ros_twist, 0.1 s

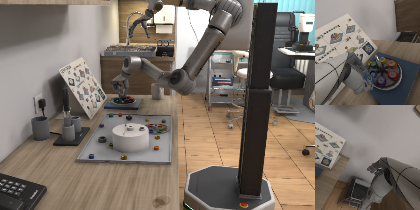R 634 -297 379, 0 0 -100, 100 -8 0, 104, tips 9 -10 133, 25 112 135, 7 113 135, -11 113 131. L 643 97 82, -6 -14 -99, -94 34 1, 11, tips 15 -31 134, 16 -69 135, 7 -49 67, -11 -47 60. Base. Camera 118 1794 574, 18 -94 -30, -98 -19 1

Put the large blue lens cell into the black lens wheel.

right_twist: {linear: {x: 0.001, y: -0.005, z: -0.002}, angular: {x: 0.00, y: 0.00, z: 0.00}}
right_gripper: {position: 0.104}
right_thumb: {thumb_x: 0.000, thumb_y: 0.000, thumb_z: 0.000}
right_index: {index_x: 0.000, index_y: 0.000, index_z: 0.000}
right_middle: {middle_x: 0.000, middle_y: 0.000, middle_z: 0.000}
right_ring: {ring_x: 0.000, ring_y: 0.000, ring_z: 0.000}
left_twist: {linear: {x: 0.069, y: -0.047, z: -0.042}, angular: {x: 0.00, y: 0.00, z: 0.00}}
left_gripper: {position: 0.000}
left_thumb: {thumb_x: 0.000, thumb_y: 0.000, thumb_z: 0.000}
left_index: {index_x: 0.000, index_y: 0.000, index_z: 0.000}
left_middle: {middle_x: 0.000, middle_y: 0.000, middle_z: 0.000}
left_ring: {ring_x: 0.000, ring_y: 0.000, ring_z: 0.000}
cmd_vel: {linear: {x: 0.000, y: 0.000}, angular: {z: 0.00}}
